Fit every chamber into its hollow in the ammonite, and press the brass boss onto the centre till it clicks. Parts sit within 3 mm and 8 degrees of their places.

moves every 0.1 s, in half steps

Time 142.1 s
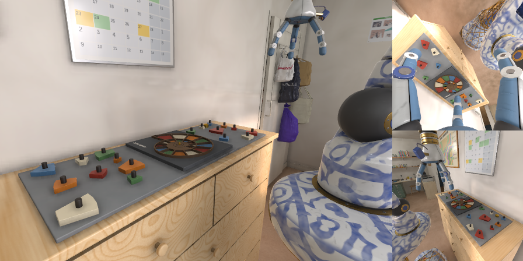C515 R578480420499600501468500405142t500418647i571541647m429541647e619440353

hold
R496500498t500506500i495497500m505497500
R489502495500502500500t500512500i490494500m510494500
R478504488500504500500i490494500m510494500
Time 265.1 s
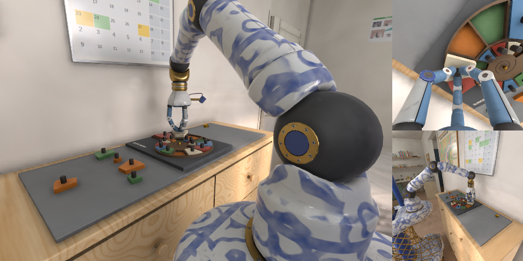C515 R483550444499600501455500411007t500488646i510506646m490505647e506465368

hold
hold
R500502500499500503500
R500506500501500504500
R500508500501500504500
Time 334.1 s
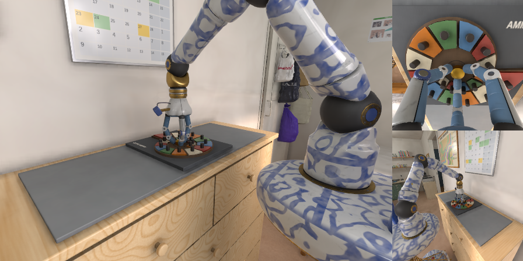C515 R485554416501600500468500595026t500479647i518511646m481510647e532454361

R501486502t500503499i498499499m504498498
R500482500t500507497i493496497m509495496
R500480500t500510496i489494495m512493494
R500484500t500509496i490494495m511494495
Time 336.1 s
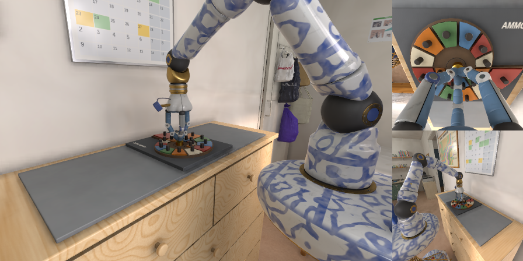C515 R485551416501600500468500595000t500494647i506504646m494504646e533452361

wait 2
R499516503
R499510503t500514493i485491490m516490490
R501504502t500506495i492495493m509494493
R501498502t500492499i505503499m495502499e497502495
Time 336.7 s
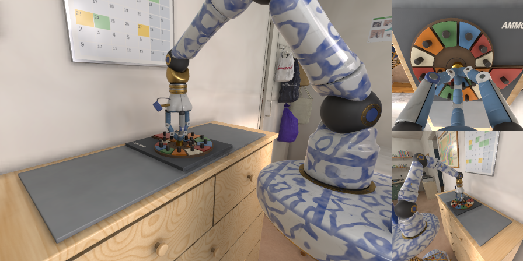C515 R485551416501600500468500595000t500494646i507504646m494504646e533453361

R501494502t500482500i515508500m485508500
R500492500t500482500i515509501m484509501
R500494500t500487501
hold
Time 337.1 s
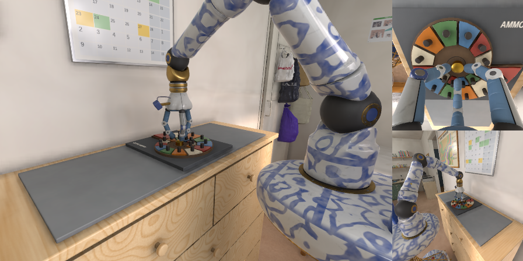C515 R485549416501600500468500595032t500475646i521512646m479512646e533452360

hold
R500502500
R500504500
R500504500
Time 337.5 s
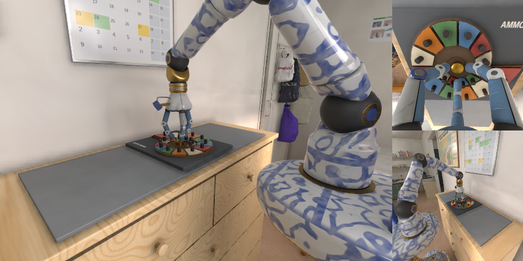C515 R485550416501600500468500595035t500474647i522513646m478513647e533453360

R500506500
R500508500
R500510500
R500510500
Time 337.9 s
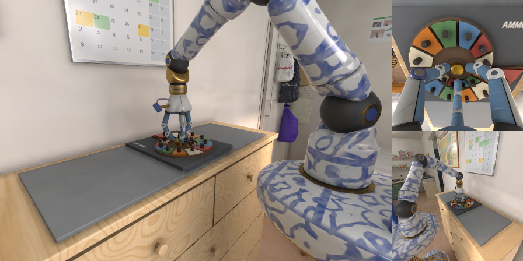C515 R485552416501600500468500595035t500474647i522513646m478513647e532453360

R502512499
R502514499t500504500i498499500m502498500
R500512500t500506500i496498500m504497500
R498508501
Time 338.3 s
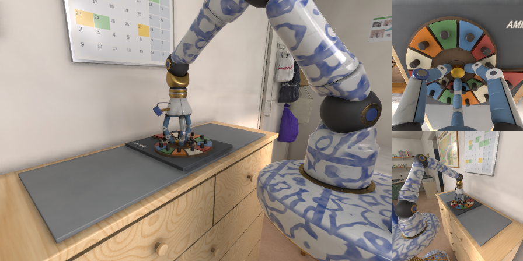C515 R485554416501600500468500595029t500478647i520512646m480511647e531454361

Rt500506500i496498500m505498500
Rt500501499i496498500m505498500
R501500502t500500499i496498500m501500500
Rt500504498i498499499m503498498
Rt500510497i493496497m508495496
Rt500512496i490494495m511493495
Ri490494495m511494495
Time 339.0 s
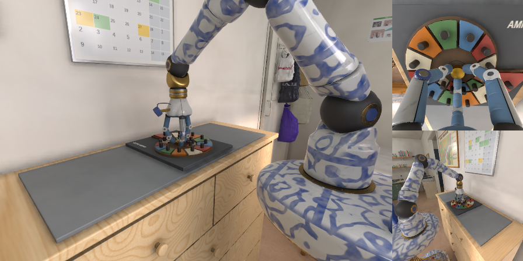C515 R485554416501600500468500595023t500481647i517510646m483510646e531454361

R500498500t500512495i488493494m512493494
R500496500t500513495i487492493m513492493
Rt500514494i486492492m515491492
Ri486491492
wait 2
Rt500507497i493496496m507495496
R501498502t500501500i499500500m501500500
Rt500499500i501501500m499501500
Rt500499500i501501500m499501500
R500494500t500498500i502501500m498501500
R500486500t500501500i499500500m501500500
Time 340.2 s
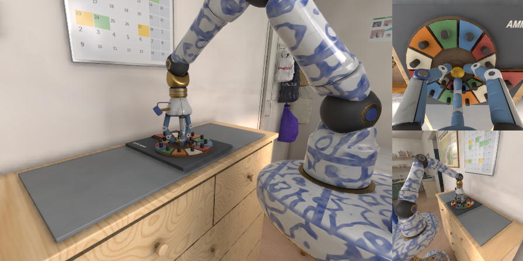C515 R485553416501600500468500595028t500478648i519511647m481511647e532454361

R500472500t500495499i504502500m496502500
R500456500t500490499i509505500m491505500
R500434500t500485499i514508500m486508500
R500414500t500488500
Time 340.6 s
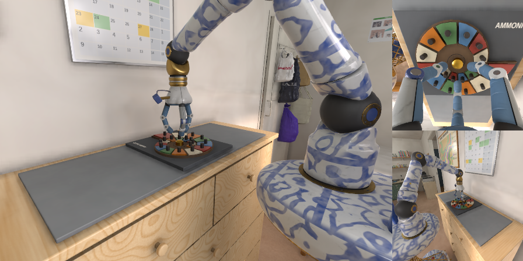C515 R485542416501600500468500595049t500467647i528516647m472516647e535451360

R500404500
R500400500e527482497
R500410500
R500424500
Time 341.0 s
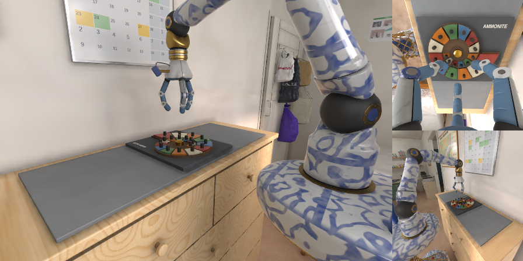C515 R485523416501600500468500595060t500462647i533519647m468519647e542446360

R500448500499500498500
R500468500
R500486500
R500494500
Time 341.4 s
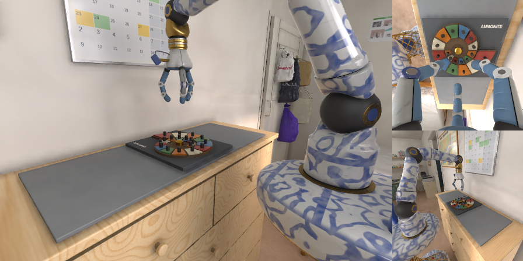C515 R485517416501600500468501595060t500462647i533519647m468519647e543445360

R500496500
hold
R500500500
hold
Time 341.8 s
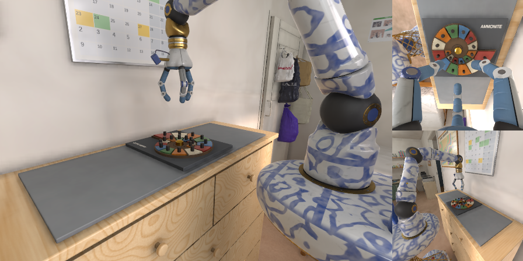C515 R485517416501600500468501595060t500462647i533519647m468519647e543445361

hold
hold
hold
hold
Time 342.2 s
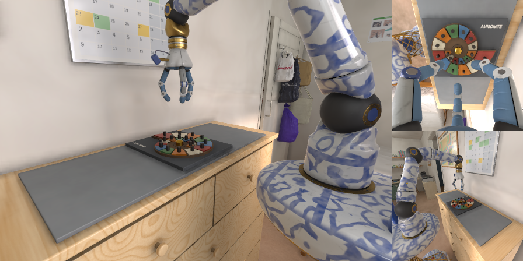C515 R485517416501600500468501595060t500462647i533519647m468519647e543445361

done
